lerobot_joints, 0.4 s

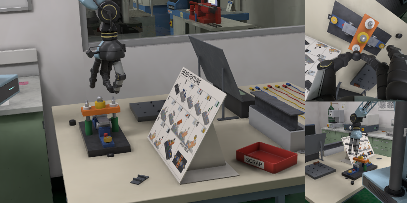R joints 28 23 37 115 -18 48 -116, 626 26 203, 0 0 -100, -71 70 0, 21, tips 0 -23 175, 30 96 176, 0 21 177, -30 94 177. Torso joints 474. Base. Camera 1009 -1709 642, -13 95 -27, 99 12 -4
{"j1.pos": 27.7, "j2.pos": 23.1, "j3.pos": 36.6, "j4.pos": 114.8, "j5.pos": -18.2, "j6.pos": 47.8, "j7.pos": -116.1, "grip.pos": 14, "thumb_x.pos": 0.0, "thumb_y.pos": -23.2, "thumb_z.pos": 175.4, "index_x.pos": 30.3, "index_y.pos": 95.7, "index_z.pos": 176.3, "middle_x.pos": 0.0, "middle_y.pos": 21.4, "middle_z.pos": 177.2, "ring_x.pos": -30.3, "ring_y.pos": 94.3, "ring_z.pos": 176.7, "t1.pos": 474.2, "forward.pos": 0.0, "left.pos": 0.0, "turn_left.pos": 0.0}

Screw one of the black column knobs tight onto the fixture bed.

{"j1.pos": 27.2, "j2.pos": 23.6, "j3.pos": 36.1, "j4.pos": 115.4, "j5.pos": -19.0, "j6.pos": 46.6, "j7.pos": -115.3, "grip.pos": 5, "thumb_x.pos": 0.0, "thumb_y.pos": -10.5, "thumb_z.pos": 171.3, "index_x.pos": 30.3, "index_y.pos": 95.6, "index_z.pos": 176.4, "middle_x.pos": 0.0, "middle_y.pos": 2.3, "middle_z.pos": 170.2, "ring_x.pos": -30.3, "ring_y.pos": 94.2, "ring_z.pos": 176.8, "t1.pos": 474.2, "forward.pos": 0.0, "left.pos": 0.0, "turn_left.pos": 0.0}
